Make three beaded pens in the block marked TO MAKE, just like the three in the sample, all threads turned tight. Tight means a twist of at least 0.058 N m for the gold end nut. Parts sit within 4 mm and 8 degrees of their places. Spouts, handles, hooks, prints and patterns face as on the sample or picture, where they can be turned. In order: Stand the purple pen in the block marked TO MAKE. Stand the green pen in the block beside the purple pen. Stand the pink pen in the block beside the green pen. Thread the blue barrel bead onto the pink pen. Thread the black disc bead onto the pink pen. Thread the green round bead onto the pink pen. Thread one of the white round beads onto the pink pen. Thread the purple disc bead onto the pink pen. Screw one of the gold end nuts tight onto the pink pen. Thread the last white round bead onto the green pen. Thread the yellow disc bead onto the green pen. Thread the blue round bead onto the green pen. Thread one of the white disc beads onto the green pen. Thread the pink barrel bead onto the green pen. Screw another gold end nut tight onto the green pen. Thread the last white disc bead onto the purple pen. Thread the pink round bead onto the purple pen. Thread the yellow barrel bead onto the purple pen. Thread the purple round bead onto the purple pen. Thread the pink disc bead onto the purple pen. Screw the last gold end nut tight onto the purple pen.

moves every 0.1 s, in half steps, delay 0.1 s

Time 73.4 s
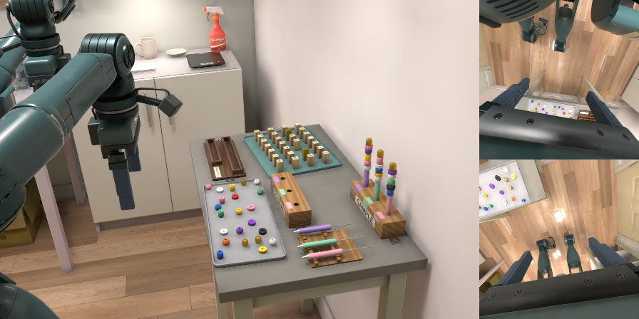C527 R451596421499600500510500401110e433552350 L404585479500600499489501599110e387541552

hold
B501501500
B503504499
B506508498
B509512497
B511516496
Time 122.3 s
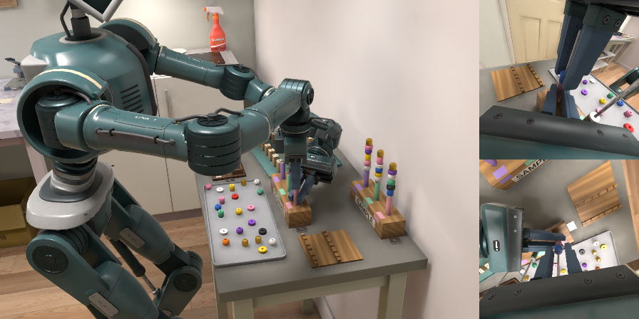C527 R523640491499600500491500400022e485581428 L525647490454533418413501549011e492606577

R433530471500500500505
R438550458e468514446
R449562453
R463558458
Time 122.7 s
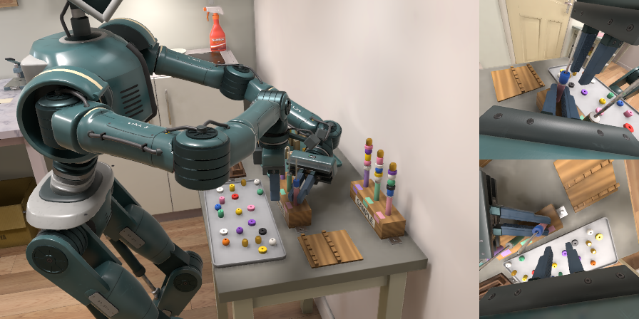C527 R510646486500600500491500400027e480583419 L525647490454533418413501549011e492606577

R473544467
R485530479
R493516489
R497508495
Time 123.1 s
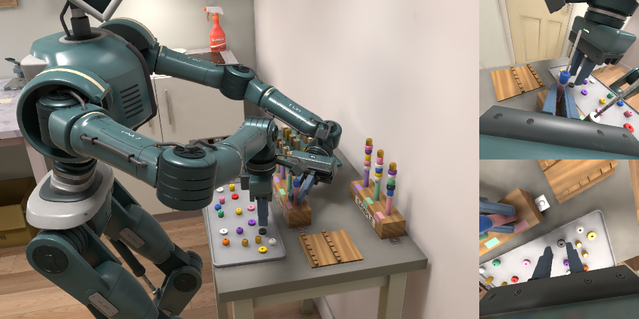C527 R504656479499600500491500400027e476586412 L525647490454533418413501549011e492606577

R497504497
hold
R500500500
hold
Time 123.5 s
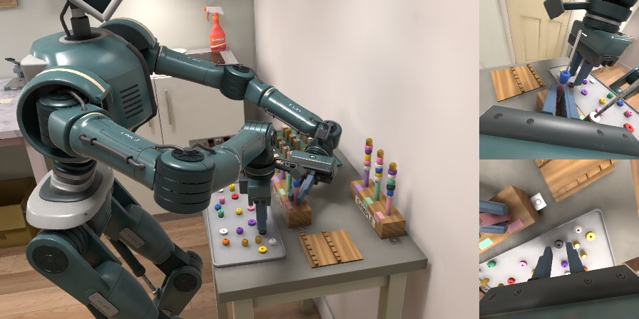C527 R503657478499600500491500400027e475587412 L525647490454533418413501549011e492606577

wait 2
R500510500
R500522500
R500528500
R500524500
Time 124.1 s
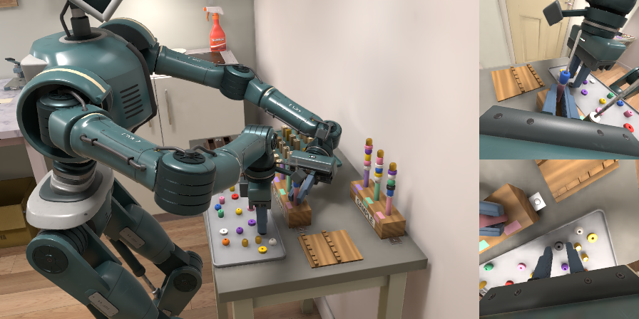C527 R503660478499600500491500400027e475588412 L525647490454533418413501549011e492606577

R500516500
R500508500
hold
hold
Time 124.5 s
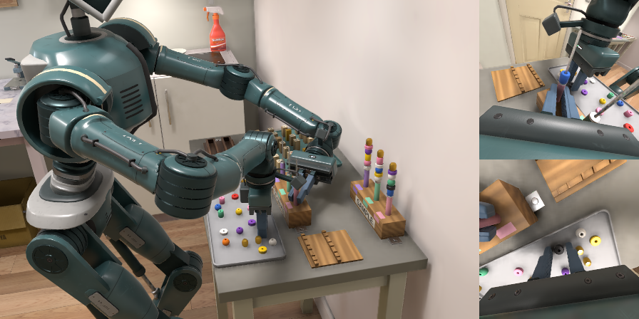C527 R503663478499600500491500400027e475590412 L525647490454533418413501549011e492606577

R500500500500500500484
hold
hold
hold
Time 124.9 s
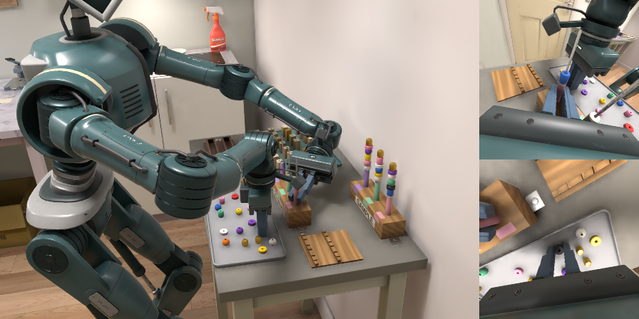C527 R503663478499600500491500400018e475590412 L525647490454533418413501549011e492606577

R500498500
R500490500500500500493
R502474500500500500504
R508450506
R518430514
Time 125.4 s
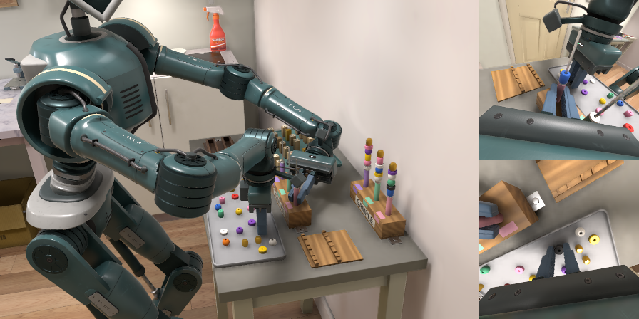C527 R503660478499600500491500400017e475589412 L525647490454533418413501549011e492606577

R526418522
R533412527
R534410529
R536410528
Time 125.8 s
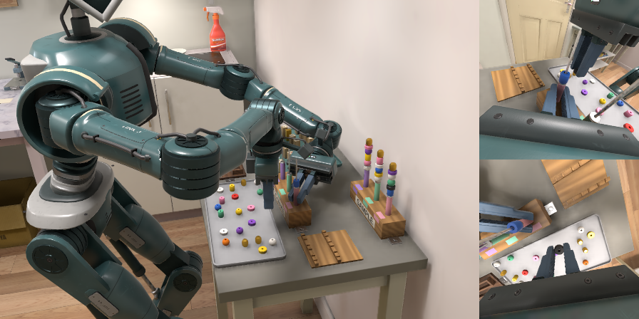C527 R509644482499600500491500400018e478582415 L525647490454533418413501549011e492606577

R540414527
R544420528e520456540
R545434524
R542454519
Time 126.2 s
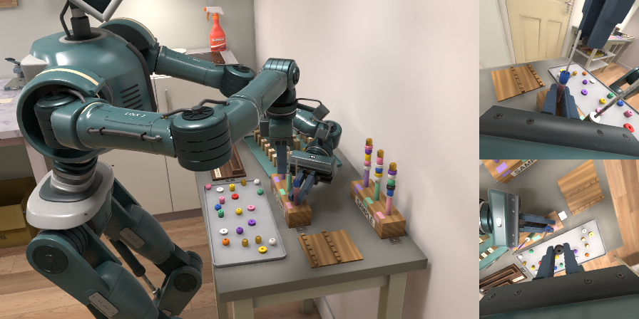C527 R517626488499600500491500400018e483573423 L525647490454533418413501549011e492606577

R532474513500500500500
R520484507
R511492503
R507496502
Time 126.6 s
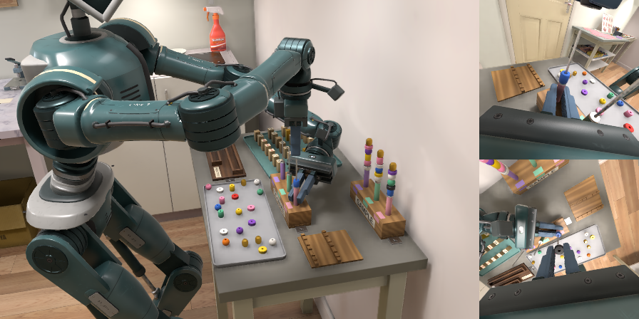C527 R524619491499600500492500400018e485570429 L525647490454533418413501549011e492606577

hold
hold
hold
R498512499
R496524499
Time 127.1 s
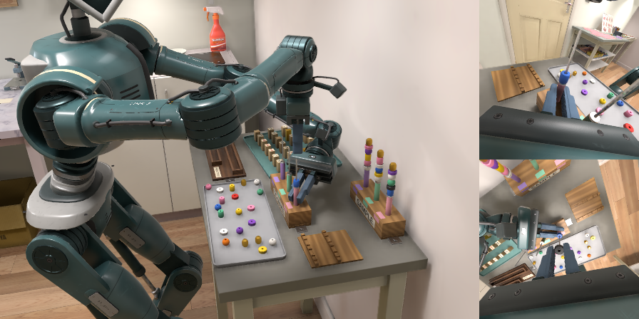C527 R525618492499600500492500400018e486569429 L525647490454533418413501549011e492606577

R496528499
R498526499
R500526500
R500532500
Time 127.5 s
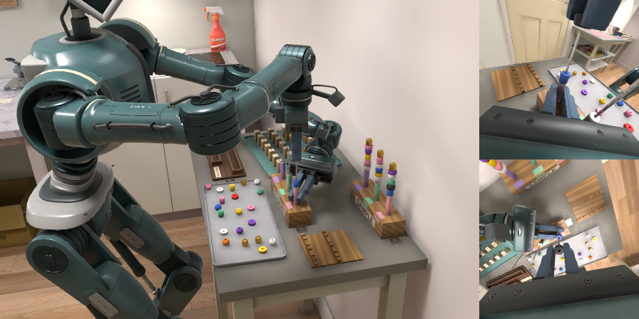C527 R524623491499600500492500400018e485572429 L525647490454533418413501549011e492606577

R500542500
R500552500
R500546500
R500536500
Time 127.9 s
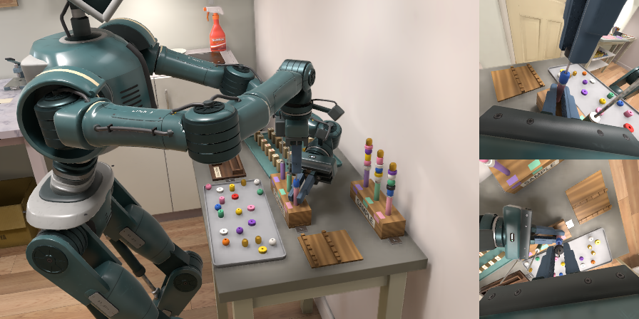C527 R524632491499600500491500400018e486576428 L525647490454533418413501549011e492606577

R500520500
hold
hold
R500500500500500500510
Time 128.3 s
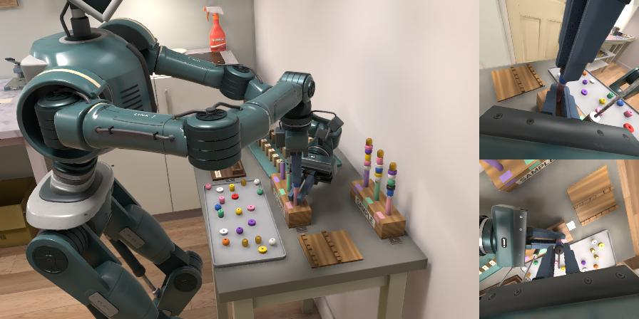C527 R524637491499600500491500400018e486578428 L525647490454533418413501549011e492606577

R500500500500500500509
hold
hold
R494500500
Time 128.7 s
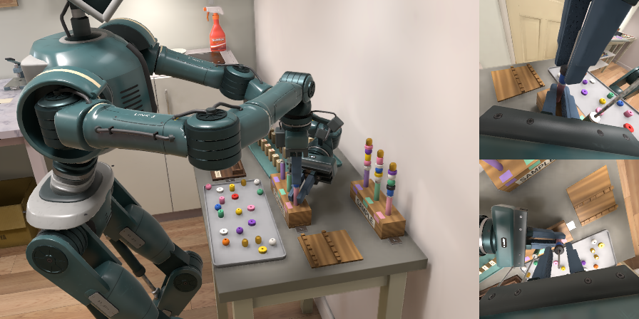C527 R524637491499600500491500400027e486578428 L525647490454533418413501549011e492606577

R482498500
R463502509500498500500
R442514525500492500500
R432532540500486500500
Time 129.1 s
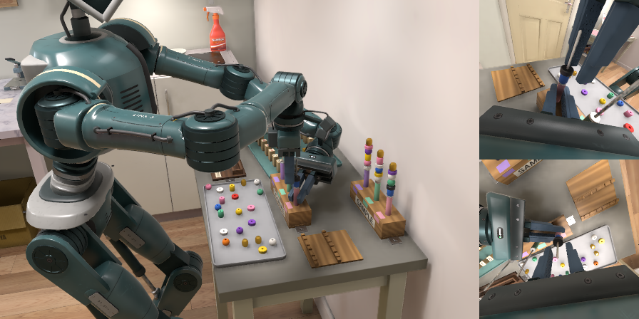C527 R519637493499600500493500400027e485578427 L525647490454533418413501549011e492606577

R431544554500482500500
R440552566500480502500
R450556574500480502500
R467554574500482500500
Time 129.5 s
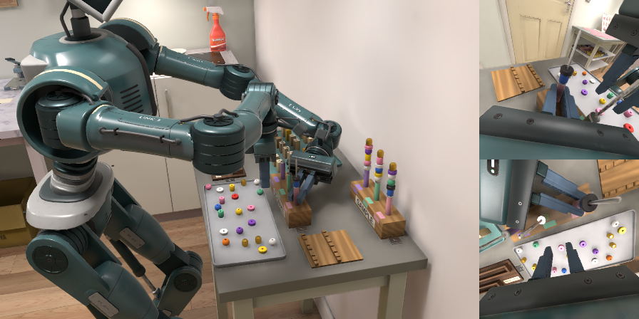C527 R505646505499600499506500400027e487583432 L525647490454533418413501549011e492606577

R481548566500484500500
R494536551502488500500
R500524533
R502512518500496500500
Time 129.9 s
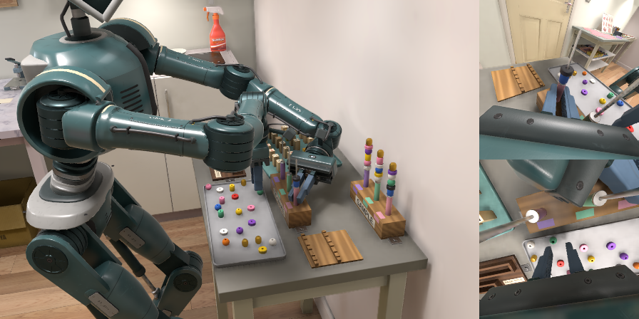C527 R502656517499600500516500401027e491589444 L525647490454533418413501549011e492606577

R502506510
R501502506
hold
hold
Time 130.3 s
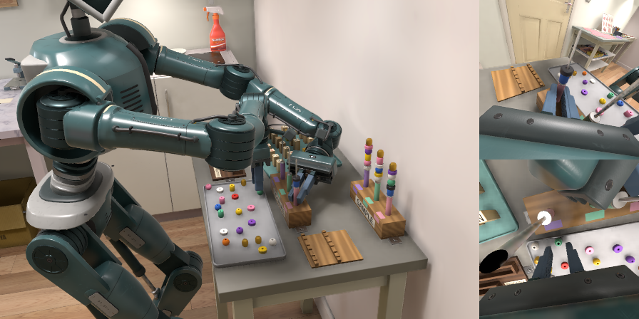C527 R502657520499600499518500402027e491590448 L525647490454533418413501549011e492606577

hold
R500512500
R500522500
R500526500
R502522500
R500516500
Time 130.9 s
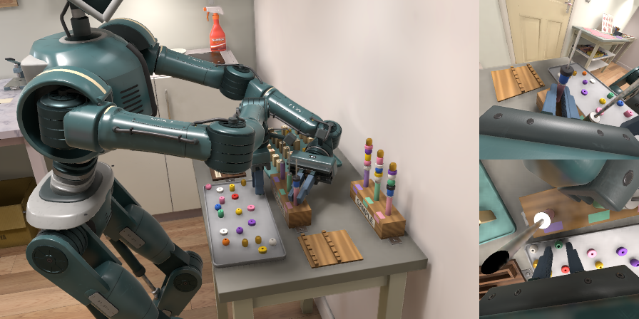C527 R502660520499600500518500402027e491592448 L525647490454533418413501549011e492606577

R500510500
hold
hold
R500500500500500500483
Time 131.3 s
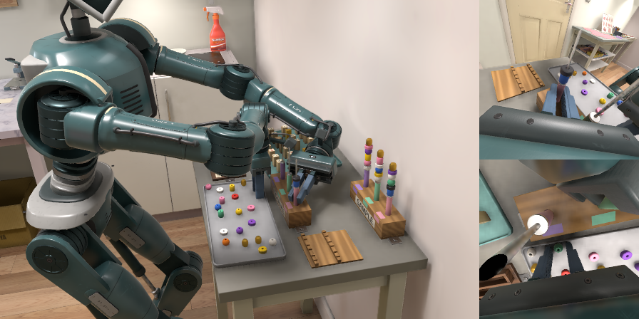C527 R502663520499600499518500402027e491593448 L525647490454533418413501549011e492606577

hold
hold
hold
R500498500
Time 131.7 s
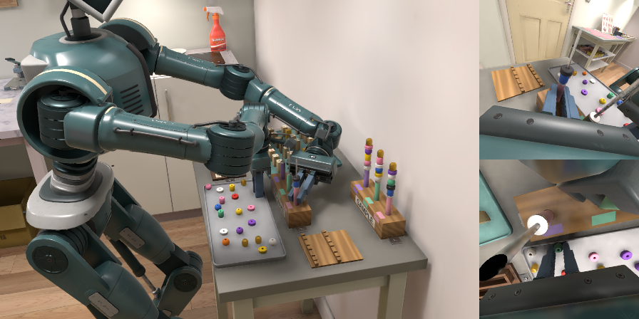C527 R502663520499600499518500402016e491593448 L525647490454533418413501549011e492606577

R498486499
R497470495500500500494
R497448480500504500500e500466475
R501430461500510500500e496456460
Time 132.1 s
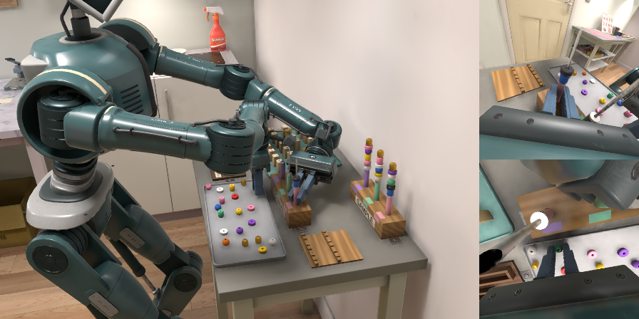C527 R502660519499600500518500402016e491591447 L525647490454533418413501549011e492606577

R511418446500512500500e491452447
R522418439500514500500e488452443
R535418440500516500500 Le505496503
R541418442499516502500
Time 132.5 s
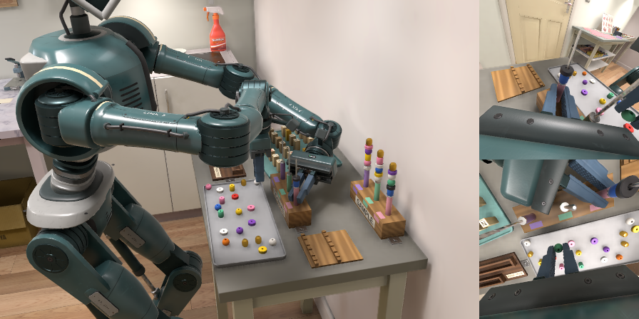C527 R504644509499600500509500400016e489581437 L525647490454533418413501549011e492605577

R550418444500516500500
R553426448500514500500
R553436458500512500500
R550448467498510500500
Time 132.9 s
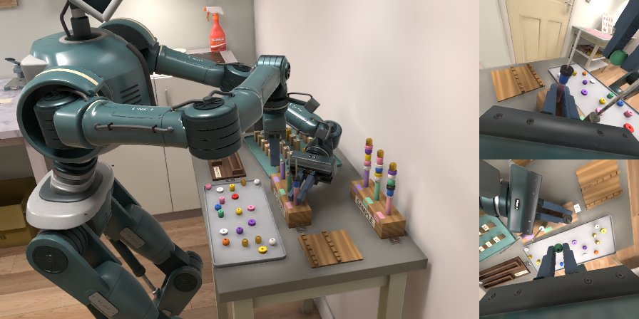C527 R514627497499600500498500400016e486573429 L525647490454533418413501549011e492605577

R538466478498508500500
R524478488
R513490495500502500500
R505494497500502498500
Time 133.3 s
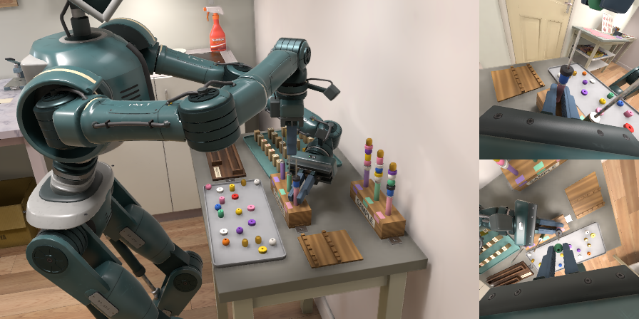C527 R522619492498600500492500400016e485570428 L525647490454533418413501549011e492605577

hold
hold
hold
R502512500
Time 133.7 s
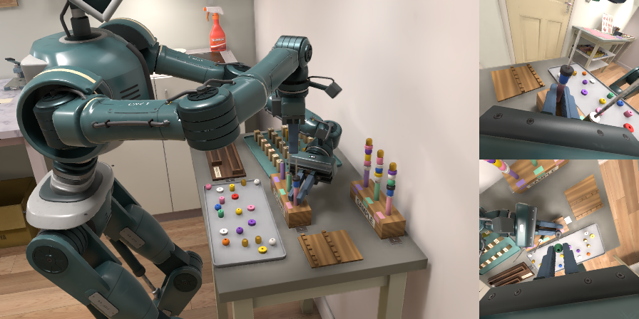C527 R523618491499600500492499400016e485569428 L525647490454533418413501549011e492605577

R502522501
R500526502
R500524500
R500524500
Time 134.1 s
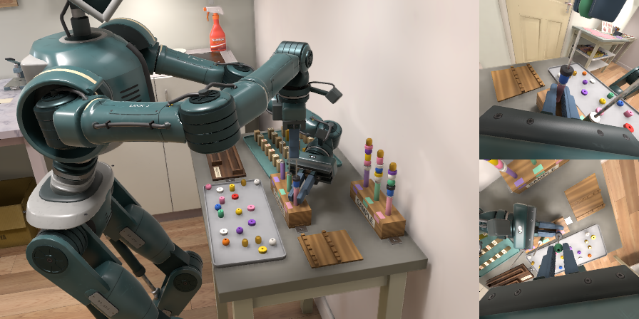C527 R523621492499600500492499400016e485571428 L525647490454533418413501549011e492605577

R500526500
R500536500
R500546500
R500542500
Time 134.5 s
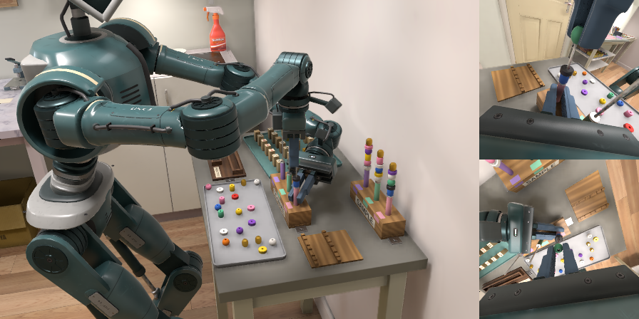C527 R523628492499600499492499400016e485574428 L525647490454533418413501549011e492605577

R500530500
R500516500
hold
hold
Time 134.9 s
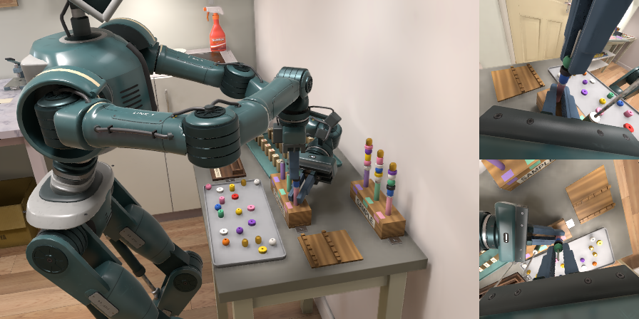C527 R523634492499600499492499400016e486577428 L525647490454533418413501549011e492605577

hold
R500500500500500500510
R500500500500500500509
hold
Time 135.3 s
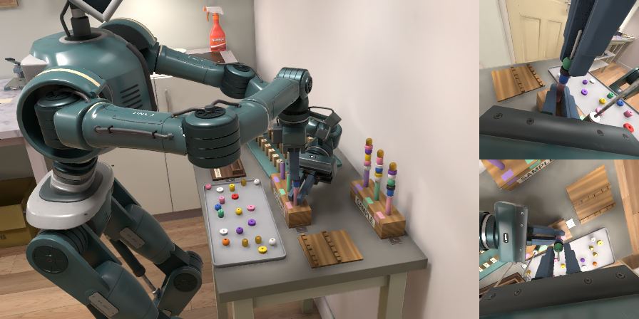C527 R523634492499600499492499400024e486577428 L525647490454533418413501549011e492605577

hold
R494500500
R484498500
R473504492
R465516476500498500500
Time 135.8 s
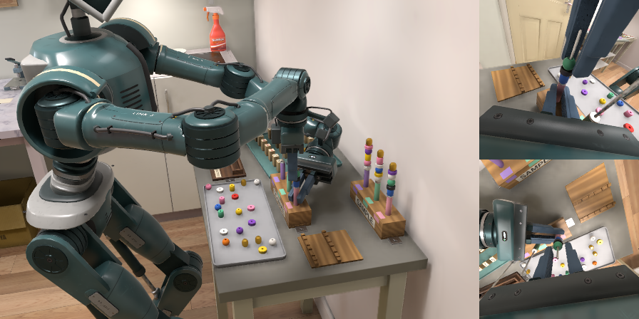C527 R521634492499600499492499400025e485577427 L525647490454533418413501549011e492605577

R464536455500494502500
R469552440500486502500
R475562434500484500500
R477566432500484500500
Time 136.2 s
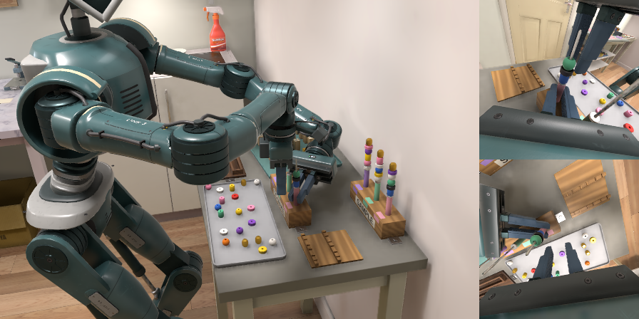C527 R514641483499600500497500400025e480580418 L525647490454533418413501549011e492605577

R481560439500486500500
R483550449500490500500
R487534464500494500500
R492522477500496500500
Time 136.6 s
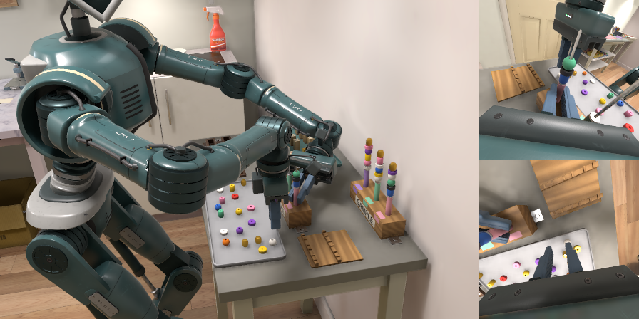C527 R510653471499600500506500400025e472585408 L525647490454533418413501549011e492605577

R497512488
R499506494500498500500
R499504496
hold
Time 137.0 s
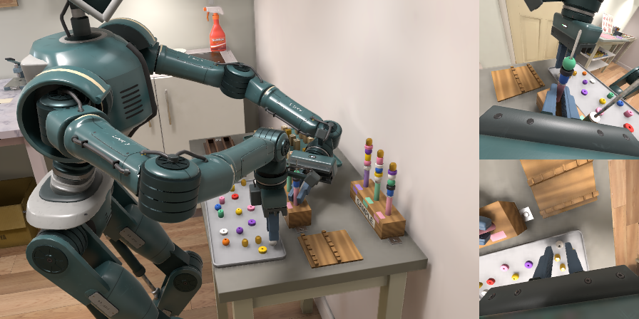C527 R508657467499600500509500400025e470587406 L525647490454533418413501549011e492605577

hold
hold
R500510500
R500522502
R499526502
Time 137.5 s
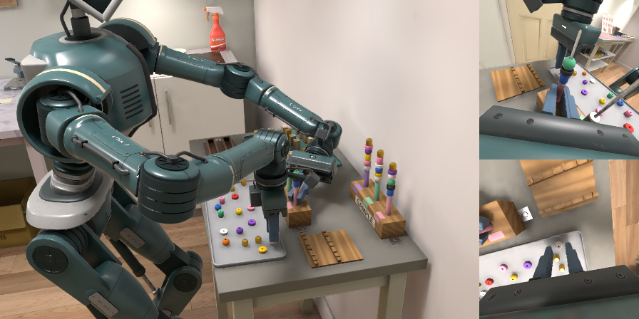C527 R508658467499600500509500400025e470587406 L525647490454533418413501549011e492605577

R500522500
R500516498
R500510500
R500504500
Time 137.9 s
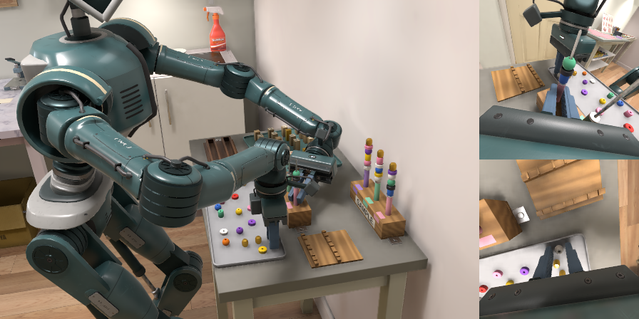C527 R508662467499600500509500400025e470589407 L525647490454533418413501549011e492605577

hold
R500500500500500500485
R500500500
hold
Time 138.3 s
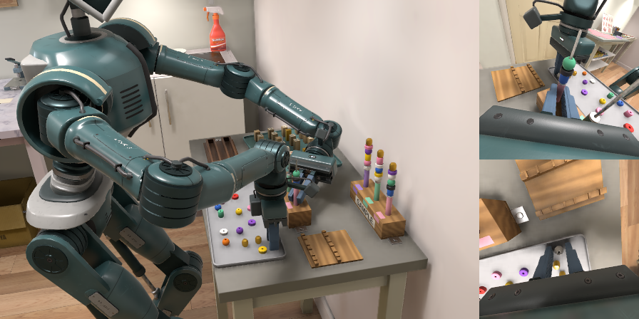C527 R508663467499600500509500400020e470590407 L525647490454533418413501549011e492605577

hold
R500498500
R500488500500500500494
R500472502
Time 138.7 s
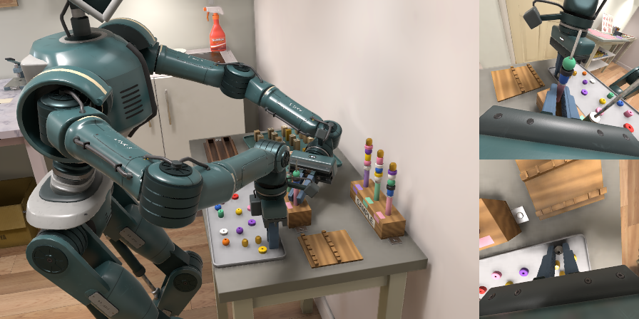C527 R508663467499600500509500400015e470589407 L525647490454533418413501549011e492605577

R506448509500504500500
R513426519500506500500e515466513
R520414530500508500500e524460523
R523410535500510500500e528458528
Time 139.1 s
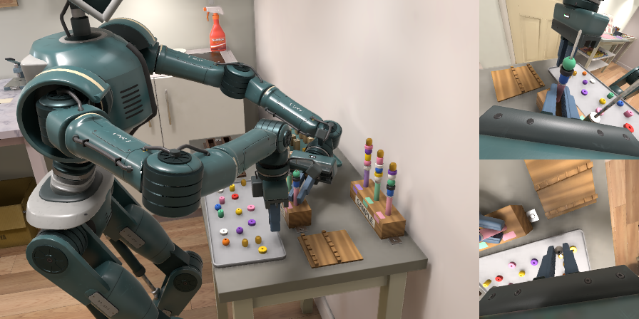C527 R510650470499600500506500400015e471585407 L525647490454533418413501549011e492605577

R527408541500510500500
R528410545500510500500
R533414550500510500500
R534424553500510500500
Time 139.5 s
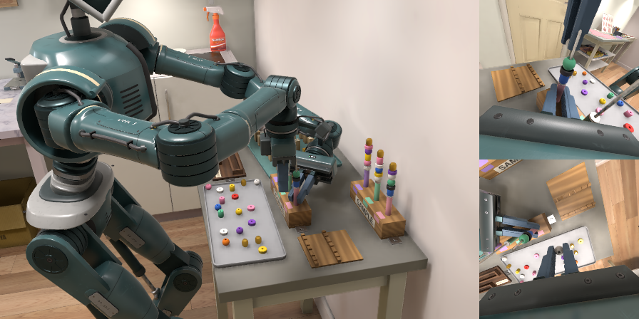C527 R516631479499600500498500400015e477576414 L525647490454533418413501549011e492605577

R534440553500508500500
R530458548500508500500
R523474534
R515484521500502500500
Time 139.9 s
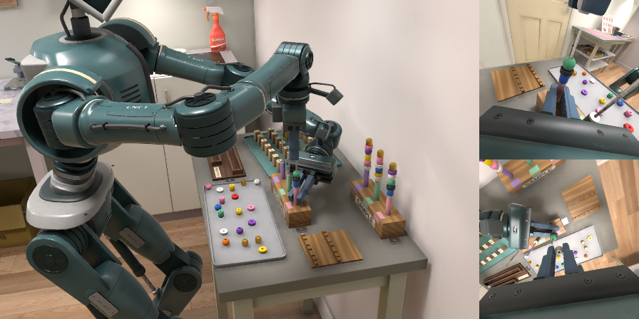C527 R523619489499600500492500400015e484571425 L525647490454533418413501549011e492605577

R509494510500502500500
R503498505
R500500502
hold
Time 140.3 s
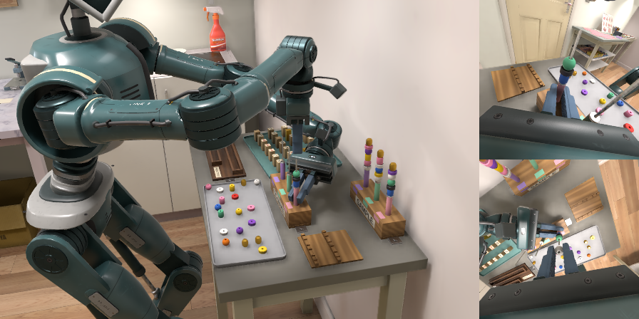C527 R525618491499600500491500400015e485569429 L525647490454533418413501549011e492605577

hold
R498512500
R496524501
R496528499
R498524499
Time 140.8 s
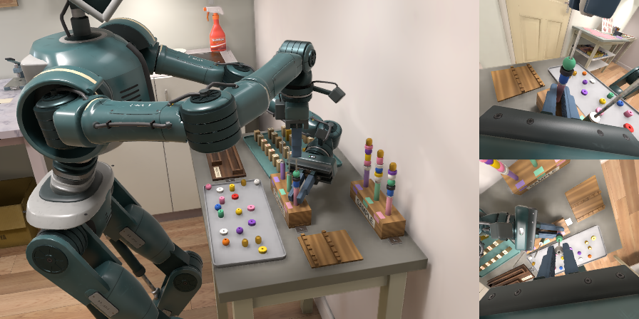C527 R524621492499600500492500400015e485571429 L525647490454533418413501549011e492605577

R500526500
R500532500
R500536500
R500532500
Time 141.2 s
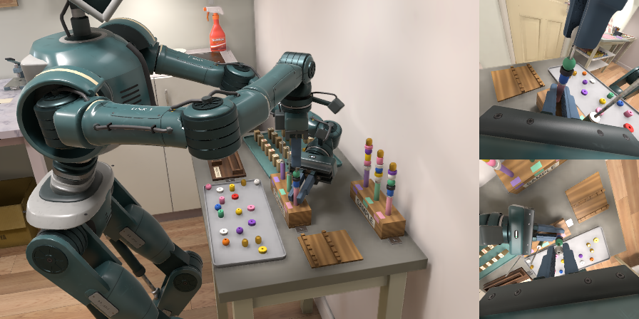C527 R524627491499600500491500400015e486573429 L525647490454533418413501549011e492605577

R500520500
hold
hold
hold
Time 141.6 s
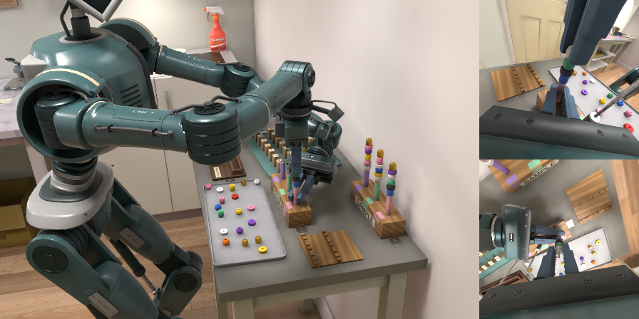C527 R524631491499600500491500400015e486576428 L525647490454533418413501549011e492604577

R500500500500500500510
R500500500500500500509
hold
hold
R494498501
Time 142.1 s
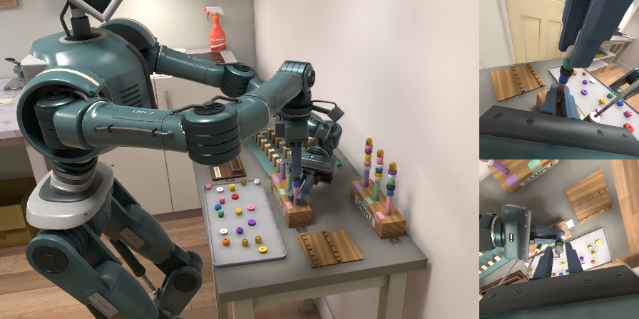C527 R524631491499600500491500400024e486576428 L525647490454533418413501549011e492605577

R484498502
R469506499500500500503
R454522497
R443544494e487512474
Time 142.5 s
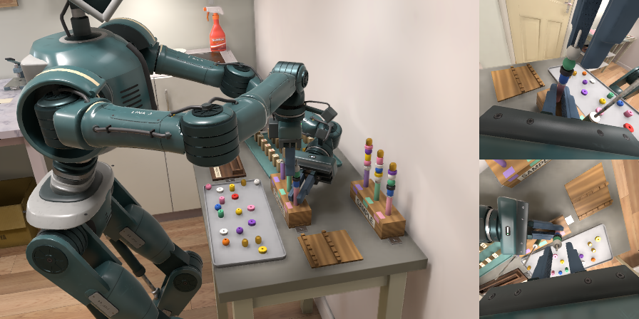C527 R519632492499600500492500400027e485576427 L525647490454533418413501549011e492605577

R440564490
R441574486
R441576486
R448568488
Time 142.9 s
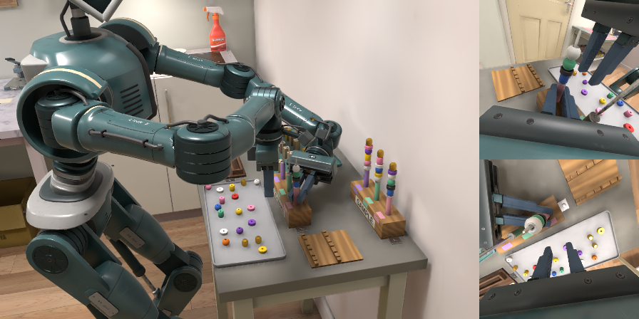C527 R507645489499600500491500400027e482580421 L525647490454533418413501549011e492605577

R457554492
R470538495
R481524497
R489514497
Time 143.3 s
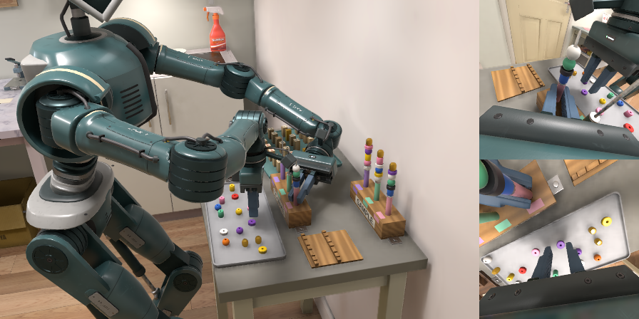C527 R499655488499600500491500400027e480586418 L525647490454533418413501549011e492604577

R495508497
hold
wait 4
R500498502
hold
